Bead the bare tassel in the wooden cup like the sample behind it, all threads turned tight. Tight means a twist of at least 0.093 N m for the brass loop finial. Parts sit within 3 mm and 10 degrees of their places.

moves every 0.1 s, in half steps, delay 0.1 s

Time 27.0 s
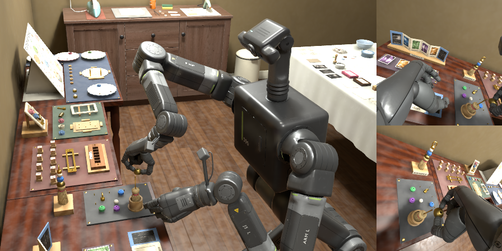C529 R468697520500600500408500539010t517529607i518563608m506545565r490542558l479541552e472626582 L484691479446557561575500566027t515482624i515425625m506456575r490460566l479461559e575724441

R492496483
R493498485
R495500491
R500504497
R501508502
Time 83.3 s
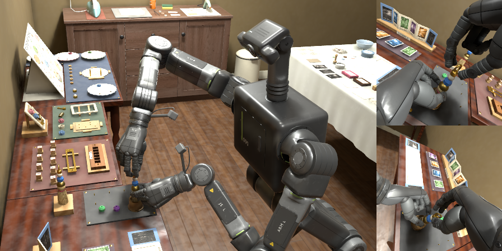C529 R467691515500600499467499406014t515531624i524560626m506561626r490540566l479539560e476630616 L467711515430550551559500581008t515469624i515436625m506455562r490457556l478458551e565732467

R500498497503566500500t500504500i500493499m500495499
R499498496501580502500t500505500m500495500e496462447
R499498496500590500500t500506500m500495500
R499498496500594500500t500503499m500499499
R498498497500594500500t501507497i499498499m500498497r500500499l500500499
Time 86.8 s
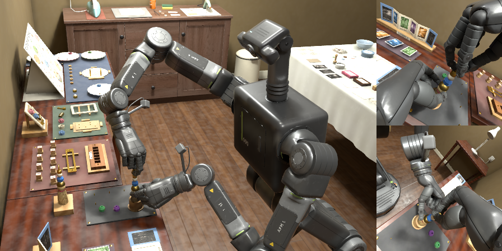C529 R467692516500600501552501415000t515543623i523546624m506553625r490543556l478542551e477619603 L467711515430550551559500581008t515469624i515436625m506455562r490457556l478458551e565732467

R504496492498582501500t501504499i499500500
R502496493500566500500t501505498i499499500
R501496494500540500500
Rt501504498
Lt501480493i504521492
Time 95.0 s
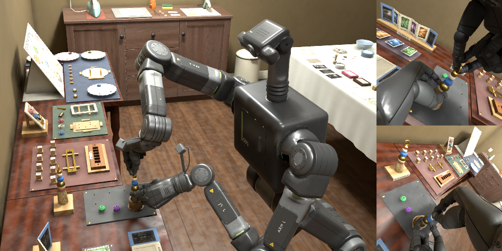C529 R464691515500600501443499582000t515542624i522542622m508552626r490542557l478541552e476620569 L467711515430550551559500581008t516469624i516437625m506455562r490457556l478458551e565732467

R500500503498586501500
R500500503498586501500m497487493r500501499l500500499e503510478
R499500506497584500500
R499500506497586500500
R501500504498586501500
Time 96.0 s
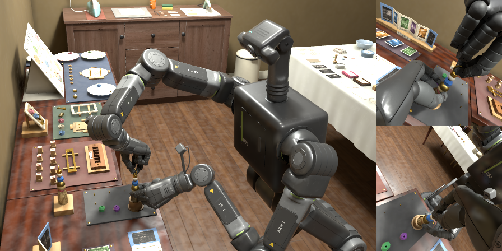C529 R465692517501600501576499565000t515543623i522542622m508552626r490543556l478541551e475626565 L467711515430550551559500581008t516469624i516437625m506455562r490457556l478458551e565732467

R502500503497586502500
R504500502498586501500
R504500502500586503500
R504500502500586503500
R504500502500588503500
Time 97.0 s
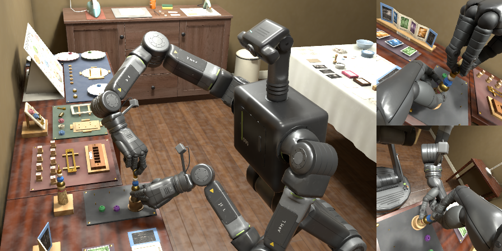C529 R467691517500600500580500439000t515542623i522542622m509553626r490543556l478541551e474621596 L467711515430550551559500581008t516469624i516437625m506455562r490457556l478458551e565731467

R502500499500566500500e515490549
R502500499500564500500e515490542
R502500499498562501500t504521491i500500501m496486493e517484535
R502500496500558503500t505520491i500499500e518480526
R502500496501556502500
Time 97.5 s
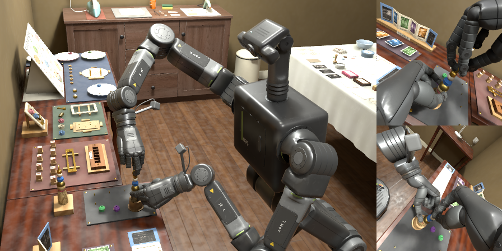C529 R467691516500600500530500405000t512543623i521540622m508553626r490543556l478541551e478617607 L467711515430550551559500581008t516469624i516436625m506455562r490457556l478458551e565731467

R502500496500552500500
R502500496500548500500t509520492
R500500497501542502500
R500500497501538502500
R499500498501532502500e530456467
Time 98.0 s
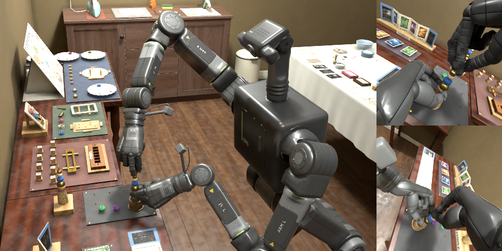C529 R467691515500600500494500400000t510543623i522540622m507553626r490543556l478541551e486605604 L467711515430550551559499581008t516468624i516436625m506455562r490457556l478458551e565732467

R500500500501520502500
Rt511520491m498485492
hold
hold
hold
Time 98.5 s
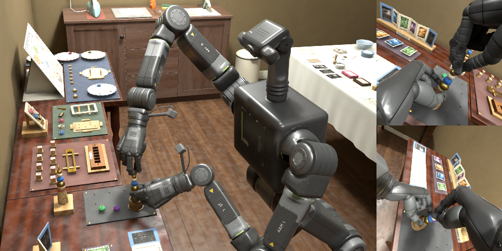C529 R467691515500600499479499402000t510543623i522540622m505553626r490543556l478541551e490599600 L467711515430550551559499581008t516468624i516436625m506455562r490457556l478458551e565732467

Rt506510497i499499500m500492497
Rt500500501i500499500m501500500
Rt500499500i500501500m500501500
Rt501499500m500502500
Rt501498499i501503501m499503500
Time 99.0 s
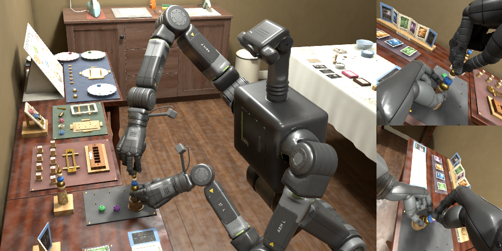C529 R467691515500600500479500402000t509542624i522540622m505553626r490543556l478541551e490599600 L467711515430550551559500581008t517468624i516436625m506455562r490457556l478458551e565732467

R502500499500500500500t502497500i501504501m500504501
Rt503491501i503514502m500510500r500498503l500500502
Rt504485501i503520502m501516499r500499503l500499503
Rt504486501i502518502m501519499r500498506l501498506
Rt503492501i501515502m501508500
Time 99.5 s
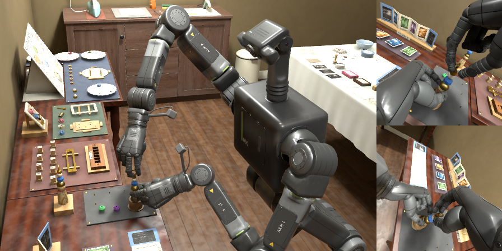C529 R467692515500600500479500402015t512531624i525556624m506566625r490542559l478541553e490599600 L467711515430550551559500581008t517468624i516436625m506455562r490457556l478458551e565732467

Rt502497500i499509501m500500501r500500504l500500503
Rr500500502l500500502
Rm500497500r500500502
hold
Rr500500502l501500501
Rr500499501l501500501
R502496499r500499501
hold
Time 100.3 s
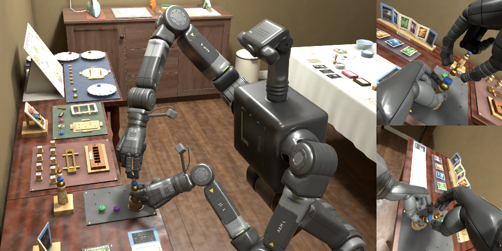C529 R467692515500600500479500402028t515526624i524568625m506568626r490541565l479539559e490599600 L467711515430550551559500581008t517468624i516436625m506455562r490457556l478458551e565732468

hold
hold
R503482500500496500500 Lt501490498i501511497
R501466502500492500500 Lt501500500i500501500
R498456507500488500500 Lt500501500i500499500
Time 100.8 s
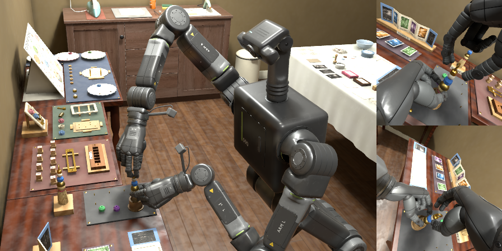C529 R467690515500600500480500402028t515526624i524568625m506568626r490540566l479539559e490599601 L467711515430550551559500581009t517469624i516436625m506455562r490457556l478458551e565732467

R497458512500486497500 Lt500501500i500498500
R495466517499480496500 Lt500501500i500498500
R494472518499474493500 Lt500502500i500497500
R489478524501468492500 Lt499509500i500492500m500501504r500502503l500501503
R488480530501466492500 L503496498t499511500i500491500m500501506r500503504
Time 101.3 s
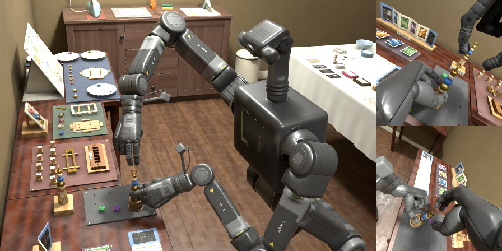C529 R466681519503600500497500400028t515526624i524568625m506568626r490540566l479539559e487607612 L467711515430550551559500581014t517472624i516432626m506455562r490457556l478458551e565732467

R486482534500464490500 L514492489i499493500m500500507r500502506l501502506
R486482534501464489500 L527488479t499505500m500500506l500501503
R486480534503464490500 L537484469t499502500m500500506
R488480533503466490500 L537480463r500500502l500500502e521496466
R491482530504468492500 L534472453498504497500r500500502
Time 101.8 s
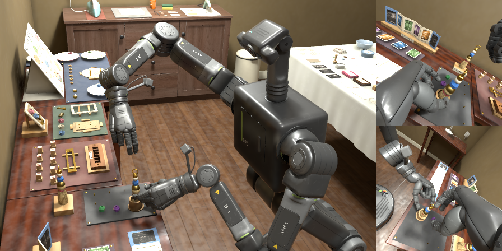C529 R462677528511599503528500404028t515526624i524568625m506568626r490540566l479539559e482619617 L472709511430550551559500581028t515483624i515424626m506456573r490460563l478460556e568732465

R491484527504472492500 L527462443496508495500r500500502
R493488521503478495500 L521454436494512492500r500500502l500500502
R494492512502484496500 L517454438494512492500r500500502e485470433
R499494506 L515460448493510495500l501500501e486472440
L510470461495508497500
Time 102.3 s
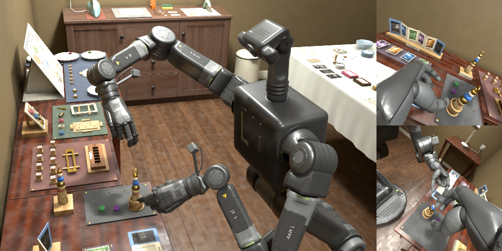C529 R460674534516599507546499411028t515526624i524568625m506568626r490540566l479539559e479622615 L478700497437556554565500576028t515483624i515424626m506456574r490460566l478461559e567727451

L507484479
hold
L503498500
hold
hold
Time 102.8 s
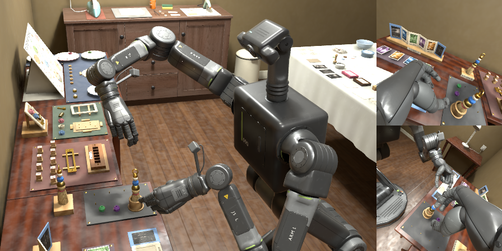C529 R460674534516598507546499411028t515526624i524568625m506568626r490540566l479539559e479622614 L479697493439558555567500574028t515483624i515424626m506456574r490460566l479460559e566725445

L502498499
hold
hold
hold
hold
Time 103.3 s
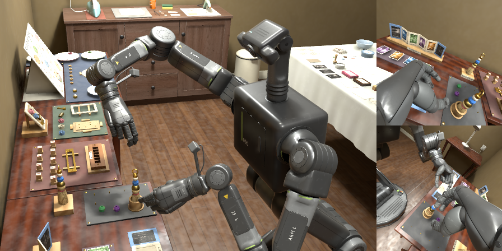C529 R460674534516598507546499411028t515526624i524568625m506568626r490540566l479539559e479622614 L479697493439558555567500574028t515483624i515424626m506456574r490460566l479460559e566725445

done
